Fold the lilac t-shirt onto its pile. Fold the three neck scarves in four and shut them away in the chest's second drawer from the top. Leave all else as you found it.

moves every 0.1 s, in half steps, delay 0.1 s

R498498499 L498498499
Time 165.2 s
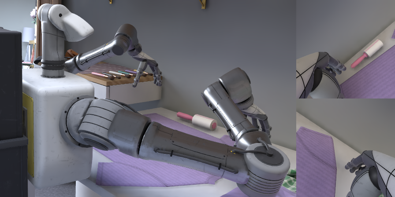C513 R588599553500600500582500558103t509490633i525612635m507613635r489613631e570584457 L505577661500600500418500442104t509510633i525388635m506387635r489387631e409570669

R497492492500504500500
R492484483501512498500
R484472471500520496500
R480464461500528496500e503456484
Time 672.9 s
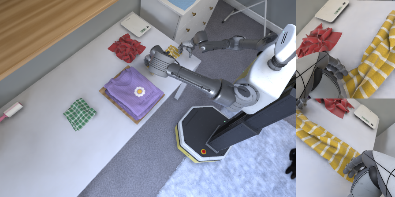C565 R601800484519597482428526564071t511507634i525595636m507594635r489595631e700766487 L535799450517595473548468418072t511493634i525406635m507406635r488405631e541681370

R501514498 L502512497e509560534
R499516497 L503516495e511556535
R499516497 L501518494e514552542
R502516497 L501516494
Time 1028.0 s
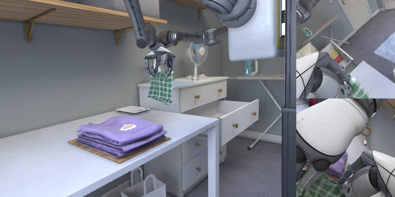C509 R511513561499600498420498441000t518547633i526559636m504556634r489551632e617460610 L531513543504600499419502441000t519450631i527439636m506440636r488447631e497400464

Rt504535479 Lt504468481 B491442500
Rt504535479 Lt504468481 B491445500
Rt504535479 Lt504468481 B492448500
Rt504535479 L501504494t504468481 B493452500
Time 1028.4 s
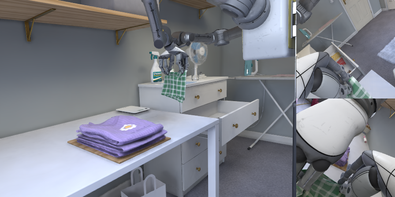C509 R532513577499600498420498441000t518547633i526559636m504556634r489551632e637460627 L551513560504600499419502441000t519450631i527439636m506440636r488447631e517400481

Rt504535479 Lt504468481 B494457500
Rt504535479 Lt504468481 B494461500
Rt504535479 Lt504468481 B495466500
Rt504535479 Lt504468481 B496470500
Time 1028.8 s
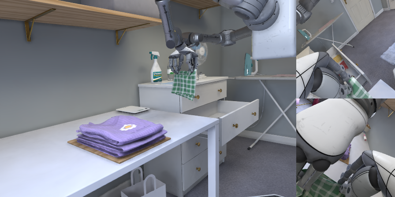C509 R547513590499600498420498441000t518547633i526559636m504556634r489551632e652460640 L566513572504600499419502441000t519450631i527439636m506440636r488447631e532400494

Rt504535479 Lt504468481 B496475500
Rt504535479 Lt504468481 B497481500
Rt504535479 Lt504468481 B498486500
Rt504535479 Lt504468481 B499491500
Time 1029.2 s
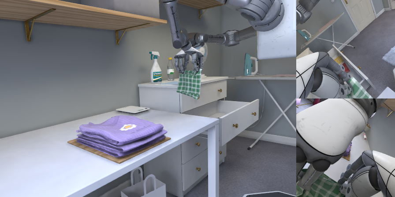C509 R556513598499600498420498441000t518547633i526559636m504556634r489551632e661460647 L575513580504600499419502441000t519450631i527439636m506440636r488447631e541400501

Rt504535479 Lt504468481 B499496500
R501500491t504535479 Lt504468481 B500495500
Rt504535479 Lt504468481 B500489500
Rt504535479 Lt504468481 B500480500
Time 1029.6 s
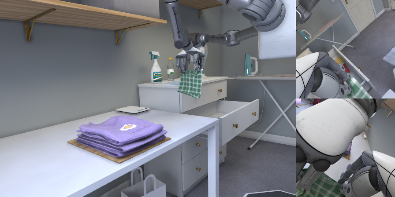C509 R558513599499600498419498441000t518547633i526559636m504556634r489551632e664460649 L577513581504600499419503441000t519450631i527439636m506440636r488447631e543400503

Rt504535479 Lt504468481 B500471500
Rt504535479 Lt504468481 B500462500
Rt504535479 Lt504468481 B500455500
Rt504535479 Lt504468481 B500449500
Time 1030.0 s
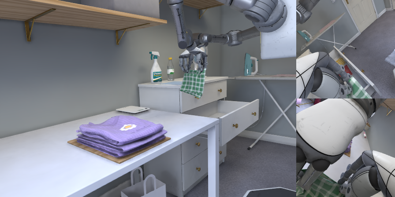C509 R566513608499600499419498441000t518547633i526559636m504556634r489551632e672459658 L585513590504600499419503441000t519450631i527439636m506440636r488447631e551400512

Rt504535479 Lt504468481 B500443500
Rt504535479 Lt504468481 B500438500
Rt504535479 Lt504468481 B500435500
Rt504535479 Lt504468481 B500432500
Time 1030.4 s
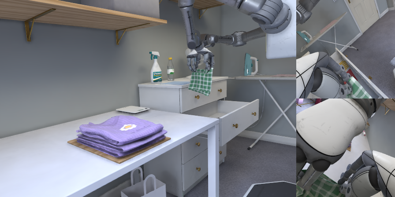C509 R582513627499600499419498441000t518547633i526559636m504556634r489551632e688459677 L601513609504600499419503441000t519450631i527439636m506440636r488447631e568400530

Rt504535479 Lt504468481 B500431500
Rt504535479 Lt504468481 B500432500
Rt504535479 Lt504468481 B500433500
Rt504535479 Lt504468481 B500436500
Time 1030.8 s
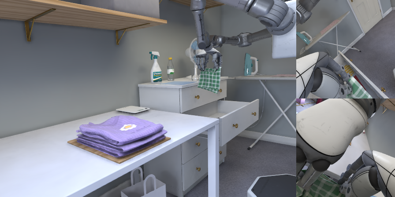C509 R605513652499600498420498441000t518547633i526559636m504556634r489551632e713459705 L624513634504600499419502441000t519450631i527439636m506440636r488447631e593400558

Rt504535479 Lt504468481 B500440500
Rt504535479 Lt504468481 B500444500
Rt504535479 Lt504468481 B500450500
Rt504535479 Lt504468481 B500457500
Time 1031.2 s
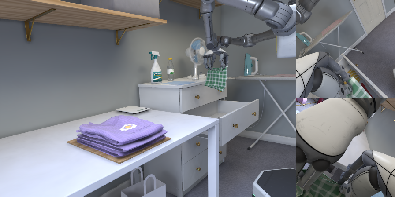C509 R621513670499600498420498441000t518547633i526559636m504556634r489551632e726459719 L640513652504600499419502441000t519450632i527439636m506440636r488447631e606400573

Rt504535479 Lt504468481 B500464500
Rt504535479 Lt504468481 B500472500
Rt504535479 Lt504468481 B500481500
Rt504535479 Lt504468481 B500490500
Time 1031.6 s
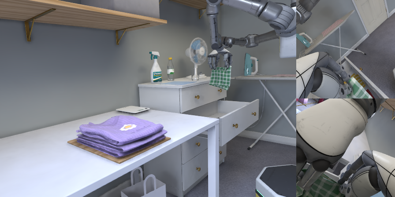C509 R632513682499600498420498441000t518547633i526559636m504556634r489551632e737459731 L651513664504600499419502441000t519450631i527439636m506440636r488447631e616400585

Rt504535479 Lt504468481
Rt504535479 Lt504468481
Rt504535479 Lt504468481
Rt504535479 Lt504468481
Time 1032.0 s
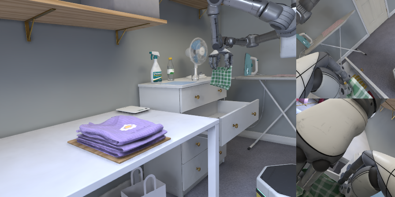C509 R633513683499600498420498441000t518547633i526559636m504556634r489551632e738459733 L652513666504600499419503441000t519450632i527439636m506440636r488447631e618400587

Rt504535479 Lt504468481
Rt504535479 Lt504468481
Rt504535479 Lt504468481
Rt504535479 Lt504468481
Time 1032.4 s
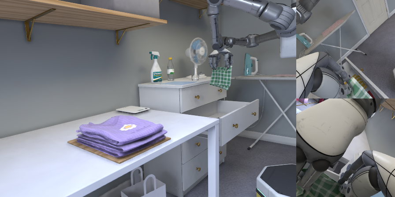C509 R633513684499600498420498441000t518547633i526559636m504556634r489551632e739459733 L652513666504600499419502441000t519450632i527439636m506440636r488447631e618400587

Rt504535479 Lt504468481
Rt504535479 Lt504468481
R505502491t504535479 L505500496500500500500t504468481
Rt504535479 Lt504468481
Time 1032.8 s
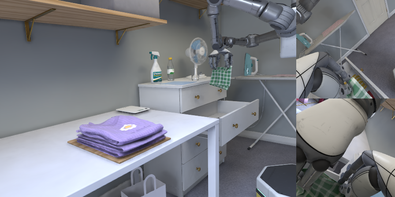C509 R633513683499600498420498441000t518547633i526559636m504556634r489551632e739459733 L652513666504600499419503441000t519450632i527439636m506440636r488447631e618400587

Rt504535479 Lt504468481
R504500493t504535479 Lt504468481
Rt504535479 Lt504468481
Rt504535479 Lt504468481
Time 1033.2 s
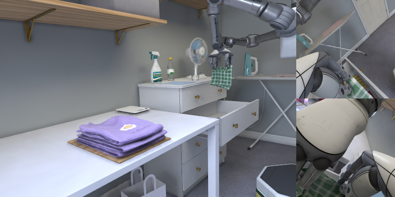C509 R633513683499600498420498441000t518547633i526559636m504556634r489551632e739460733 L652512666504600499419503442000t519450632i527439636m506440636r488447631e618400587

Rt504535479 Lt504468481
Rt504535479 L502506497t504468481
R502508492t504535479e464528482 L502512497t504468481e500538544
R502520492t504535479e464540482 L502524497t504468481e501550542
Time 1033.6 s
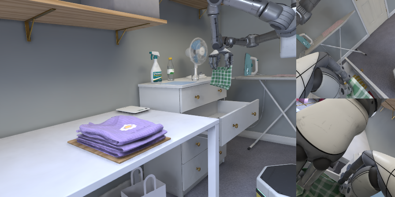C509 R633513683499600498420498441000t518547633i526559636m504556634r489551632e739460733 L652512666504600499419503442000t519450632i527439636m506440636r488447631e618400587

R503534495t504535479e465550484 L502536497t504468481e501564542
R502544497t504535479e465556484 L502546497t504468481e499572541
R501552498t504535479e466562483 L502554497t504468481e497580545
R501554498t504535479e466564483 L502558497t504468481e497582545
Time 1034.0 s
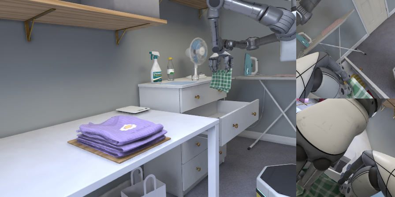C509 R633520683499600498420498440000t518547633i526559636m504556634r489551632e739467733 L652519666504600499419503442000t519450632i527439636m506440636r488447631e618407587

R501550498500502500500t504535479e468562484 L502554497t504468481e498578543
R502542497t504535479e468556484 L502544497t504468481e500572539
R502542497t504535479e467556485 L505544496t504468481e500572539
R502544497t504535479e465556484 L505546496t504468481e500572539
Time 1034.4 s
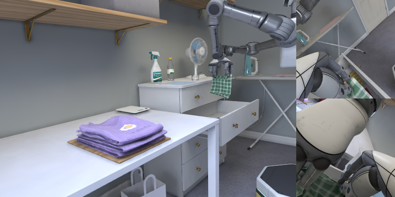C509 R633531683499600498419498441000t518547633i526559636m504556634r489551632e739477733 L652530666504600499419503442000t519450632i527439636m506440636r488447631e618417588

R501544498503500499500t504535479e465556484 L502546497t504468481e500572539
R501544498t504535479e468558484 L502548497t504468481e500572539
R501544498t504535479e468558484 L502548497t504468481e499572541
R501540498t504535479e470554485 L502544497t504468481e500570539
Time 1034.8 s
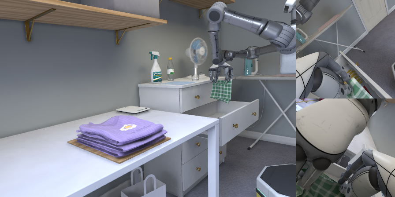C509 R633540683499600498419498441000t518547633i526559636m504556634r489551632e738487733 L652539666504600499419503442000t519450632i527439636m506440636r488447631e618427588

R501538498t504535479e470552485 L502542497t504468481e501568538
R502542497t504535479e470556485 L502544497t504468481e499570537
R501538498t504535479e470554485 L502540497t504468481e501568538
R501528498t504535479e470548487 L502532497t504468481e505560535
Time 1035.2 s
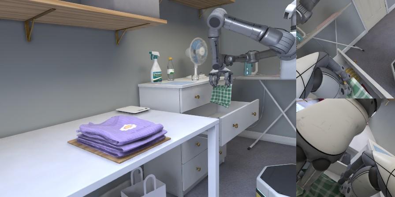C509 R633549683499600498419498441000t518547633i526559636m504556634r489551632e738496733 L652549666504600499419503442000t519450632i527439636m506440636r488447631e618436588

R501514498t504535479 L502518497t504468481
Rt504535479 Lt504468481
Rt504535479 Lt504468481
Rt504535479 Lt504468481
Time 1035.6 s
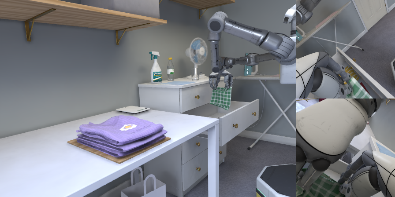C509 R633553684499600499419498441000t518547633i526559636m504556634r489551632e738500733 L652552666504600499419503442000t519450632i527439636m506440636r488447631e618440587

Rt504535479 Lt504468481
Rt504535479 Lt504468481
R504504498t504535479 Lt504468481
R508506502t504535479 L509508501t504468481
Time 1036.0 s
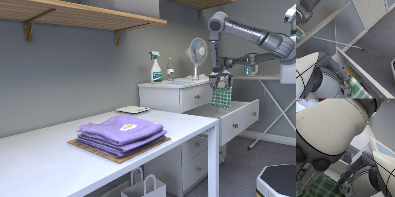C509 R633553684499600499419498441000t518547633i526559636m504556634r489551632e738500733 L652552666504600499419503442000t519450632i527439636m506440636r488447631e618440587

R511510509t504535479 L514512508t504468481
R518514517t504535479 L519516516t504468481
R523518525t504535479 L524520523t504468481
R525520529t504535479 L527524525t504468481
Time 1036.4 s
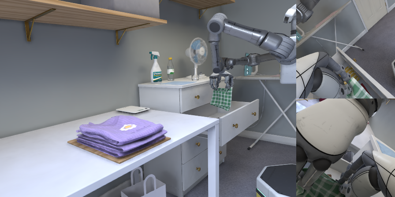C509 R635555686499600499419498441000t518547633i526559636m504556634r489551632e741501734 L654554669504600499419503442000t519450632i527439636m506440636r488447631e619441590

R527522530500502500500t504535479 L529524526498500499500t504468481
R527522530t504535479 L528524528t504468481
R527522530t504535479 L529524526t504468481
R525520529503502499500t504535479 L527524525t504468481
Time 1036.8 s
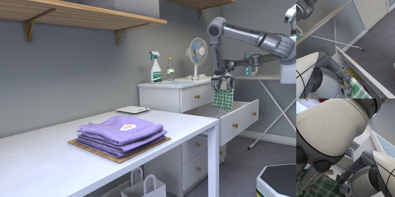C509 R641559693499600498419498441000t518547633i526559636m504556634r489551632e748503736 L660559675504600498419502442000t519450632i527439636m506440636r488447631e620446598

R525520529t504535479 L527522525t504468481
R527522530t504535479 L527524525t504468481
R525520529t504535479 L529524526499500497500t504468481
R525520529t504535479 L529524526t504468481
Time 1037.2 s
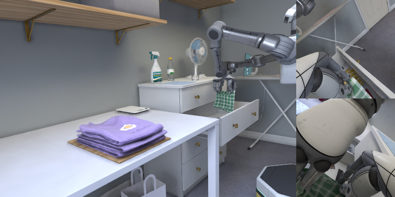C509 R646563700499600499419498442000t518547633i526559636m504556634r489551632e755504738 L665563682505600498419502442000t519450632i527439636m506440636r488447631e622450606

R525520529t504535479 L527524525t504468481
R525520529502502501500t504535479 L525524524500500500500t504468481
R522522529t504535479e482518494 L525524524t504468481
R522522529t504535479 L526524527t504468481
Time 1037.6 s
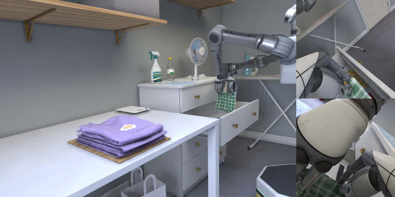C509 R651568706498600499418498442000t518547633i526559636m504556634r489551632e761505739 L670568688505600497418503442000t519450632i527439636m506440636r488447631e625455613

R522522529t504535479 L526526527t504468481
R522522529t504535479 L525526524t504468481
R524522530t504535479 L525524524t504468481
R522522529t504535479 L524524526500500500500t504468481
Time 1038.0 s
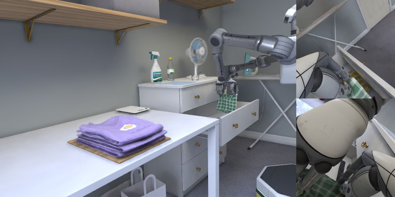C509 R656572713498600499418498442000t518547633i526559636m504556634r489551632e766506739 L675572695505600497418503442000t519450632i527439636m506440636r488447631e629460620

R522522529t504535479 L525526524t504468481
R522522529t504535479 L524526523t504468481
R521524528t504535479 L522528522t504468481
R516532521501502498500t504535479 L517534515t504468481
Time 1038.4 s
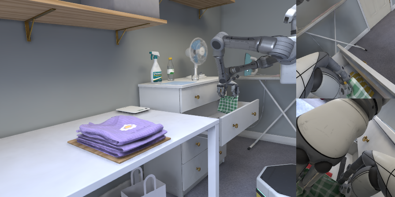C509 R661577720498600498418498442000t518547633i526559636m504556634r489551632e771507739 L679577702505600497418502443000t519450632i527439636m506440636r488447631e633465626

R511538513t504535479 L512540507t504468481
R508534507503502499500t504535479 L510538503t504468481
R506526506t504535479 L509530501500500500500t504468481
R503514502t504535479 L506518497t504468481
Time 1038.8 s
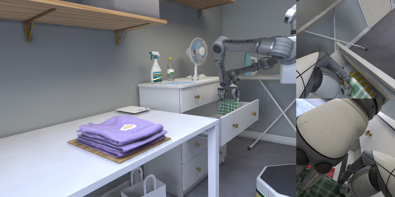C509 R663584723499600499418498443000t518547633i526559636m504556634r489551632e773510739 L681584705505600497418502443000t519450632i527439636m506440636r488447631e636472630

Rt504535479 Lt504468481
R501502498t504535479 Lt504468481
Rt504535479 Lt504468481
Rt504535479 L501506494t504468481
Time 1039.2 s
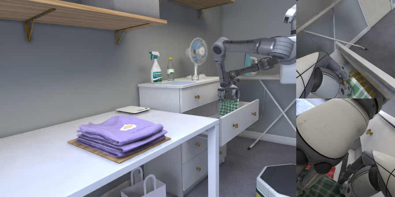C509 R663585723499600499418498443000t518547633i526559636m504556634r489551632e773511738 L682585705505600497418502443000t519450632i527439636m506440636r488447631e636473631

R500500500t504535479 Lt504468481
Rt504535479 Lt504468481
Rt504535479 Lt504468481
Rt504535479 Lt504468481
Rt504535479 Lt504468481
Rt504535479 Lt504468481
R498502496t504535479 L499506490t504468481
R493502491t504535479 L495508485t504468481
R488504486t504535479 L489510480t504468481
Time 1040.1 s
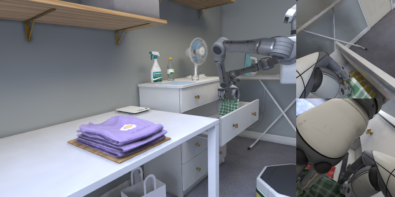C509 R663585723499600499418498443000t518547633i526559636m504556634r489551632e773511738 L682585705505600497418502443000t519450632i527439636m506440636r488447631e636473631

R484508479t504535479e436524490 L485512475t504468481
R483512478t504535479 L484516472t504468481
R483516481t504535479 L486522476t504468481
R489520484t504535479 L489526480t504468481
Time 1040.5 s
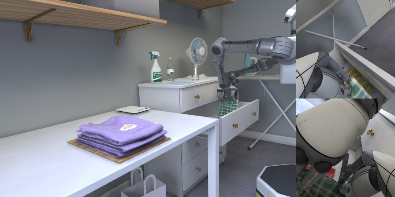C509 R660587719499600499418498443000t518547633i526559636m504556634r489551632e769512738 L678587701505600497418503443000t519450632i527439636m506440636r488447631e632474628

R492526486t504535479 L491530481t504468481
R490528485t504535479 L492532479501500498500t504468481
R487524483504502498500t504535479 L488528477t504468481
R486522480t504535479 L485528475502500497500t504468481
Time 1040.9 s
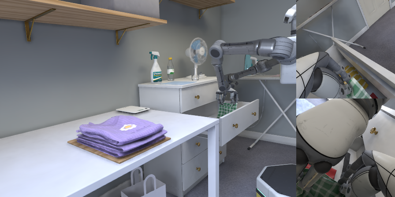C509 R657592716499600499418498443000t518547633i526559636m504556634r489551632e766516737 L676592698505600498418503443000t519450632i527439636m506440636r488447631e629479625

R485522482505500499500t504535479 L486526476t504468481
R486522480506500497500t504535479 L486528476502500497500t504468481
R486522480505500496500t504535479 L486526476502498497500t504468481
R486522480505500496500t504535479 L487528474502498497500t504468481
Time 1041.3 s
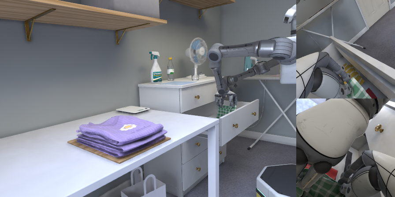C509 R653597713501600501418501443000t518547633i526559636m504556634r489551632e761519735 L672596695508600500418506443000t519450632i527439636m506440636r488447631e624485621

R486522480t504535480 L487528474504500498500t504468481
R486522480504500498500t504535480 L486528476504500498500t504468481
R488522481505500496500t504535479 L486528476502500497500t504468481
R486522480t504535479 L486526476502500497500t504468481
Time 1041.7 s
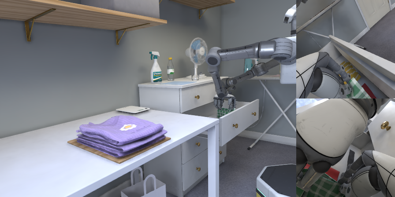C509 R650601709503600503418504443000t518547633i526559636m504556634r489551632e756523733 L669601691510600503418509443000t519450632i527439636m506440636r488447631e620491616

R486522480505500499500t504535479 L489526475t504468481
R488522481506500497500t504535479 L489528475502500497500t504468481
R488522481t504535479 L486528476t504468481
R488524481504500498500t504535480 L487528474502498497500t504468481
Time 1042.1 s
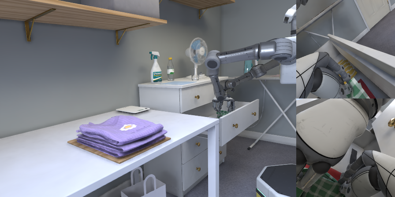C509 R647606705506600506418508443000t518547633i526559636m504556634r489551632e751526731 L666605687512599505418512444000t519450632i527439636m506440636r488447631e616497611

R488524481504500498500t504535480 L489526475t504468481
R489522480504500498500t504535479 L487528474502500497500t504468481
R489522480505500496500t504535479 L489528475t504468481
R488522481505500496500t504535479 L489528475502500497500t504468481
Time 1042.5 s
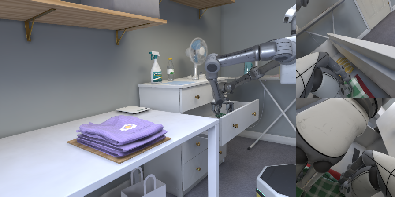C509 R643611701508599508418510443000t518547633i526559636m504556634r489551632e745530727 L662611683514599507419515444000t519450632i527439636m506440636r488447631e613503605

R486522480504500498500t504535480 L489526475t504468481
R487520479504500498500t504535480 L487524474502500497500t504468481
R487518479504500498500t504535479 L487524474t504468481
R487518479504500498500t504535479 L486524473501500498500t504468481
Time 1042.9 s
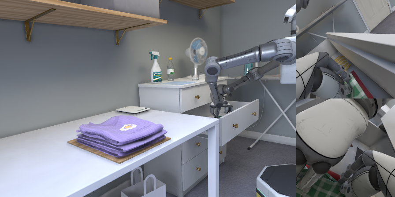C509 R640615698510599509419513443000t518547633i526559636m504556634r489551632e741532725 L659615680516598508419518444000t519450632i527439636m506440636r488447631e612507601

R486518480505500499500t504535479 L487524471502500497500t504468481
R487518479504500498500t504535479 L487524471t504468481
R487518479504500498500t504535480 L487524474502500497500t504468481
R487518479504500498500t504535480 L487524474t504468481
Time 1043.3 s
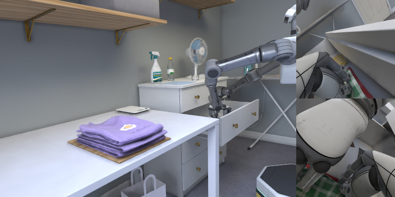C509 R636619694511599511419516444000t518547633i526559636m504556634r489551632e735535721 L655619676518598510419520445000t519450632i527439636m506440636r488447631e610511596

R486520480505500496500t504535479 L486524473501498498500t504468481
R487518479t504535479 L488522472t504468481
R487516479503500499500t504535479 L488522472501500498500t504468481
R489516480t504535480 L487522471t504468481
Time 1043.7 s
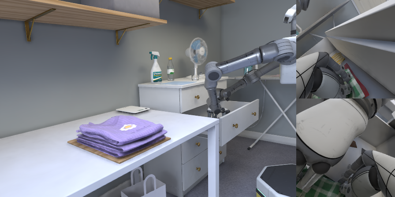C509 R632623690513598513419518444000t518547633i526559636m504556634r489551632e730537716 L651622671519597512420522445000t519450632i527439636m506440636r488447631e609515591

R488516477t504535480 L486522473t504468481
R491514481t504535479 L491520476t504468481
R495512485t504535479 L495516481t504468481
R499506490t504535479 L497512485t504468481
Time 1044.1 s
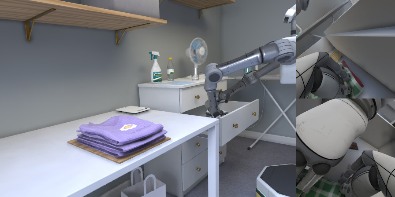C509 R629626685513598513419519444000t518547633i526559636m504556634r489551632e726540712 L648626667519597513420523445000t519450632i527439636m506440636r488447631e609517588

Rt504535480 Lt504468481
Rt504535480 Lt504468481
R506500497t504535479 Lt504468481
Rt504535479 Lt504468481
Rt503530484i494478490m501492496r500502500 Lt503473485i494523489m500510494r500498500
R504498493t500511494i497492495m502502498r500508500 L503506490t500492495i496509495m500501497r500491501
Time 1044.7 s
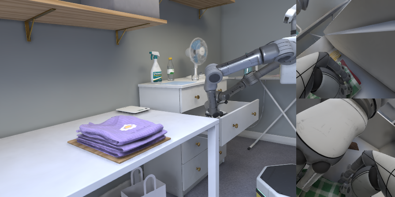C509 R628627685513598514419519445000t518547633i527559636m504556634r489551632e725540711 L647627666519597513420523445000t519450632i527439636m506440636r488447631e609517587

R503498490t498490500i499508499m502512500r500520502 L502506489t497513501i499496498m500492499r500488500
R502498489t497483502i499511500m501514501r500514500 L500504488t497519503i502493499m500489501r500486500e520518537
R502500489t497480503i498511500m501513502r500508499 L498504487t496520504i501491500m500490502r500490500
R503500488t498489502i499506500m500505501r500504499 L497504489t498511502i500494501m500496501
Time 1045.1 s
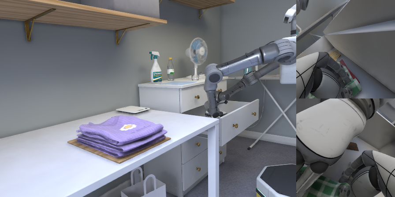C509 R627627684513598514419519445010t517540633i526566635m506566634r489567633e724540710 L646627665520597512420523445010t517460632i525435635m506433635r488435631e608517587

R503500488t500498500i500501500 L497504489t500502500i500499500
R501498487m500499500r500502500 L499504490
R501498487 L500504488
R503500488 L500504488
